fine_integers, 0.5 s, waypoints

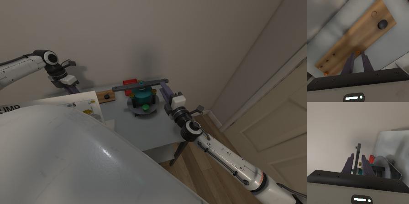R 500 242 1020, 58 81 0, 0 0 -100, 30. L 230 678 903, 0 0 -100, 32 -95 0, 28. Base. Head 35 48. Camera 134 45 1363, 55 38 -74, 57 -82 0
49989,24169,102033,-15172,4835,-4879,3032,22968,67782,90341,30959,5128,52,2819,0,0,0,6100,8377

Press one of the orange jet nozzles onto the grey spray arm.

49997,24169,102026,-15173,4835,-4879,3032,23129,67657,86749,30958,5119,40,2819,-1,2,1,6089,8369
